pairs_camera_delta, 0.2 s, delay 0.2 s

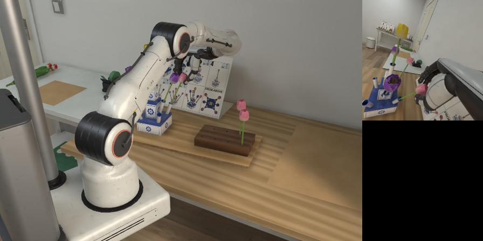R 7 -195 1613, -36 76 55, -54 -65 54, 37, tips 21 37 176, 33 96 178, 9 96 178, -14 58 87, -31 57 81. Base. Camera 850, -2 -87 -49

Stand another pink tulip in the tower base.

position x=+3 y=-6 z=-2 grip=+6 thumb thumb_x=+0 thumb_y=-4 thumb_z=+0 index index_x=+0 index_y=+4 index_z=+0 middle middle_x=+0 middle_y=+4 middle_z=+0 ring ring_x=+1 ring_y=-2 ring_z=+5 little little_x=+1 little_y=+0 little_z=+2
